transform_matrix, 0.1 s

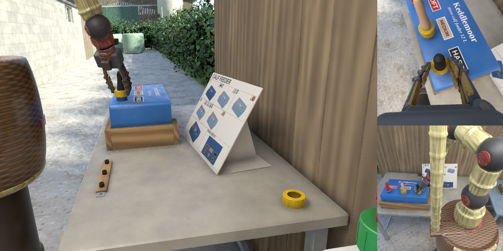R 444 320 988, 21 48 -85, 91 -41 -1, 53. Camera 381 -933 1197, 25 92 -29, 96 -27 -4
matrix: 0.358 0.910 0.209 0.444 0.771 -0.414 0.484 0.320 0.527 -0.012 -0.850 0.988; gripper: 0.053

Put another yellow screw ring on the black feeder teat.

matrix: 0.358 0.910 0.208 0.444 0.771 -0.414 0.483 0.320 0.526 -0.012 -0.850 0.987; gripper: 0.071
